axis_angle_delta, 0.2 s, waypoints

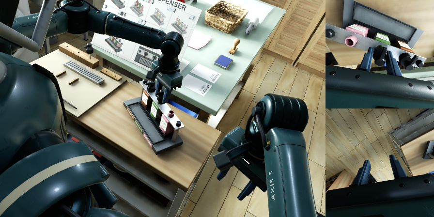R 359 -340 1075, 0 0 -100, 1 100 0, 46. L 535 47 938, 1 -1 -100, 7 100 -1, 30. Base. Camera 5 -396 1536, 57 46 -69, 73 -66 16

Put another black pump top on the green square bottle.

right position: 0.0 0.0 0.0
left position: 0.0 0.0 -0.5; gripper: 0.0
base: 0.0 0.0 0.0
